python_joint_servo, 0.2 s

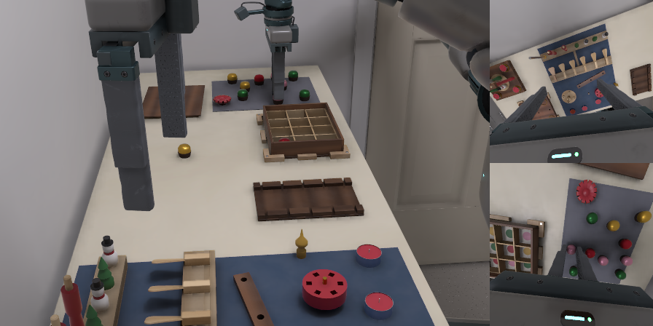R joints 134 62 -124 108 110 -90 29, 527 -416 31, 0 0 -100, 18 -98 0, 24. L joints 151 36 -138 63 132 -108 13, 583 431 303, 0 0 -100, 0 -100 0, 128. Torso joints 391. Base. Camera 438 910 563, 11 -87 -48, -99 -12 -3
right.servo_j([2.332, 1.087, -2.169, 1.880, 1.911, -1.562, 0.511])
right.gripper.move(0.024)
left.servo_j([2.628, 0.636, -2.408, 1.098, 2.296, -1.877, 0.221])
left.gripper.move(0.128)
torso.move(0.391)
base.move(0.000, 0.000, 0.000)

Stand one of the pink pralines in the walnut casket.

right.servo_j([2.369, 1.062, -2.137, 1.869, 1.957, -1.611, 0.530])
